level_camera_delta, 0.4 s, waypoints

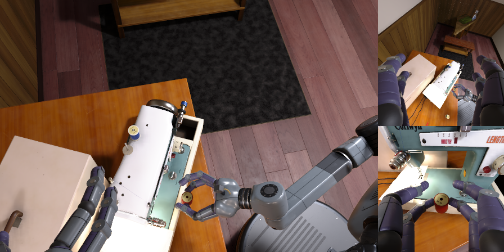R 8 1104 271, -89 43 13, 15 0 99, 51, tips 22 -35 176, 22 35 176, -22 25 174, -22 -23 174. L -196 538 112, -22 53 82, 92 -16 35, 151, tips 22 88 176, 22 -88 176, -22 -88 176, -22 88 176. Camera 1254, 2 91 42, 100 -2 0

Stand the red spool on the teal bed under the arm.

R481502503500500500501t500501500i500500500m500488496r500511496 L500500500
